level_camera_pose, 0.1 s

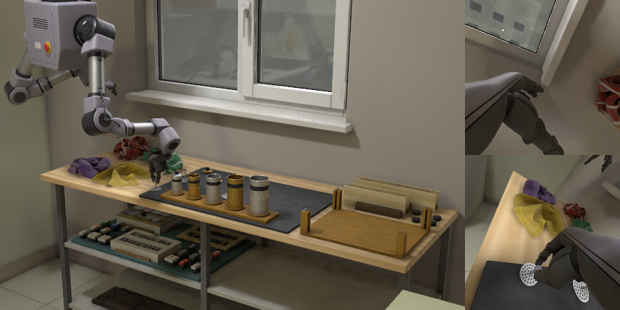R -313 915 2720, 0 100 0, -51 0 86, 0, tips 15 36 125, 21 57 126, 5 43 73, -11 40 65, -27 38 59. L -612 685 3270, -21 81 56, -65 31 -69, 96, tips 15 12 123, 26 -105 124, 5 -106 125, -16 -106 122, -40 -102 103. Base. Camera 970, 0 28 96, 100 -1 0
R422729930500600500449500586000t500500500i500500500m500500500r500500500l500500500 L347671999479581556435531431096t500500500i500500500m500500500r500500500l500500500 B500500500

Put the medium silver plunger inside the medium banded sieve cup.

R422728930t502511496i499489496m500500497r500500497l500500497
